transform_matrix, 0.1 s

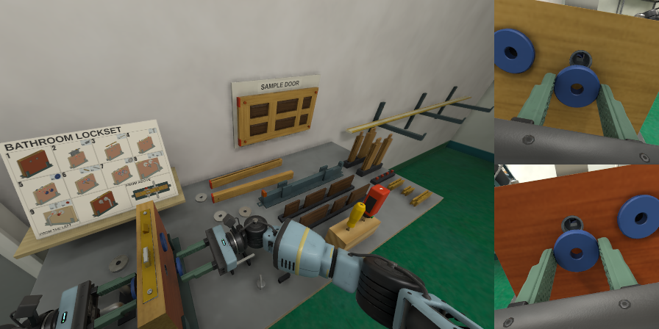R 355 168 970, -50 87 0, 86 49 8, 48. L 297 268 968, 50 -86 0, -86 -50 -8, 48. Base. Head 2 35. Camera 141 3 1429, 82 3 -57, 3 -100 0
right matrix: -0.070 0.865 -0.497 0.355 -0.045 0.495 0.868 0.168 0.997 0.083 0.004 0.970; gripper: 0.048
left matrix: -0.072 -0.861 0.503 0.297 -0.040 -0.502 -0.864 0.268 0.997 -0.082 0.002 0.968; gripper: 0.048
base: 0.000 0.000 0.000
head: 0.034 0.603

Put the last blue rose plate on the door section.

right matrix: -0.080 0.864 -0.497 0.349 -0.049 0.494 0.868 0.176 0.996 0.094 0.002 0.985; gripper: 0.038
left matrix: -0.073 -0.867 0.492 0.300 -0.031 -0.491 -0.870 0.261 0.997 -0.079 0.009 0.985; gripper: 0.038
head: 0.034 0.602
